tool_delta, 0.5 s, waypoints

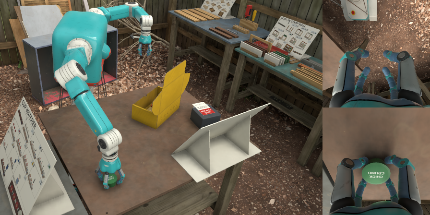R -121 930 841, 1 100 0, 98 -1 -18, 54, tips 0 -33 123, 34 0 123, 0 34 123, -34 0 123. L -37 794 1839, 0 100 -1, -76 1 65, 47, tips 0 30 124, 30 0 123, 0 -30 123, -31 0 123. Base. Camera 1706, 5 55 83, 100 -9 0

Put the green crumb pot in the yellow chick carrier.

R500500500500500500479t500515496i480500495m500480494r520500494 L500500500500500500501i500500500m500499500r500500500 B500500500
